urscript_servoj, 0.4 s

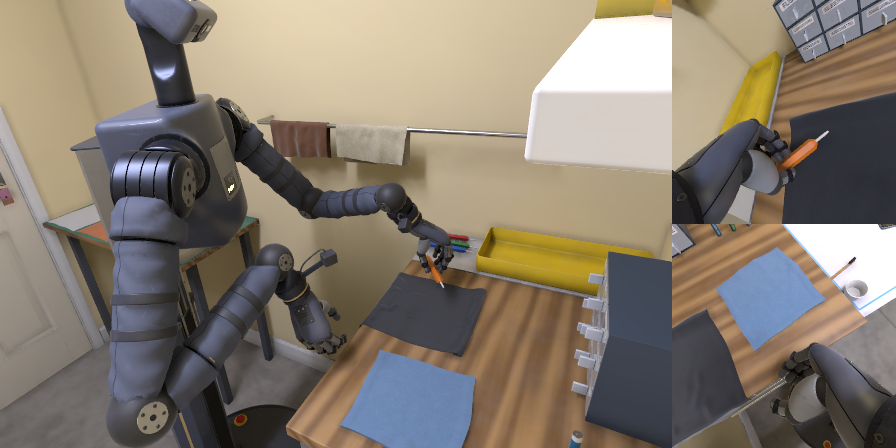R joints -7 38 -40 142 4 -95 151, 328 -138 190, 40 60 -70, 14 -79 -60, 30, tips 14 24 124, 21 69 125, 4 70 125, -13 70 122, -28 71 109. L joints 35 11 -45 94 7 -84 44, 577 45 203, 0 0 -100, -100 2 0, 13, tips 15 -33 124, 21 -61 125, 4 -60 125, -12 -59 122, -27 -58 109. Torso joints 829. Base. Camera 363 -815 768, -3 90 -44, 100 -1 -8
servoj([-0.1222, 0.6581, -0.6979, 2.4742, 0.0764, -1.6531, 2.6391]) # right
rq_move(175) # right
set_thumb([0.014, 0.024, 0.124]) # right
set_index([0.021, 0.069, 0.125]) # right
set_middle([0.004, 0.070, 0.125]) # right
set_ring([-0.013, 0.070, 0.122]) # right
set_little([-0.028, 0.071, 0.109]) # right
servoj([0.6040, 0.1991, -0.7820, 1.6355, 0.1217, -1.4597, 0.7617]) # left
rq_move(220) # left
set_thumb([0.015, -0.033, 0.124]) # left
set_index([0.021, -0.061, 0.125]) # left
set_middle([0.004, -0.060, 0.125]) # left
set_ring([-0.012, -0.059, 0.122]) # left
set_little([-0.027, -0.058, 0.109]) # left
set_torso([0.829])
set_base([0.000, 0.000, 0.0000])

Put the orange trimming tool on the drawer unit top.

servoj([-0.1221, 0.6589, -0.6967, 2.4758, 0.0779, -1.6541, 2.6390]) # right
set_thumb([0.015, 0.025, 0.124]) # right
set_middle([0.004, 0.069, 0.125]) # right
set_ring([-0.012, 0.070, 0.122]) # right
servoj([0.6233, 0.2274, -0.8358, 1.6469, 0.2588, -1.3531, 0.6014]) # left
rq_move(254) # left
set_thumb([0.014, -0.044, 0.121]) # left
set_index([0.021, -0.055, 0.124]) # left
set_middle([0.005, -0.056, 0.124]) # left
set_ring([-0.012, -0.057, 0.121]) # left
set_base([0.000, 0.000, -0.0006])
